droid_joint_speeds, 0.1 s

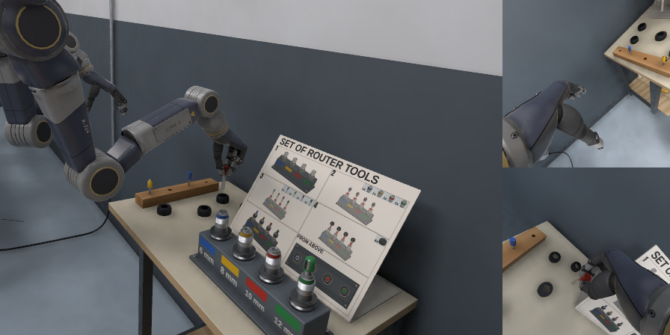R joints -14 26 6 87 -2 -76 -1, 567 -111 149, 0 0 -100, 99 16 0, 3, tips 15 37 124, 24 56 125, 6 53 125, -10 43 56, -22 42 51. L joints 19 15 24 120 25 -109 -41, 383 340 219, 0 0 -100, -98 19 0, 96, tips 15 12 123, 21 -106 124, 4 -106 125, -13 -107 122, -28 -104 102. Torso joints 680. Base. Camera -28 -929 529, 61 72 -34, 78 -61 11

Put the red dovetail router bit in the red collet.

[0.31, -0.21, 0.19, 0.47, 0.04, -0.23, -0.12, 1.00, 0.000, 0.000, 0.000, 0.000, 0.000, 0.000, 0.000, 0.000, 0.000, 0.000, 0.000, 0.000, 0.000, 0.000, 0.000, 0.00, 0.00, 0.00, 0.00, 0.00, 0.00, 0.00, 0.00, 0.000, 0.000, 0.000, 0.000, 0.000, 0.000, 0.000, 0.000, 0.000, 0.000, 0.000, 0.000, 0.000, 0.000, 0.000, 0.000, 0.000, 0.000, 0.00]
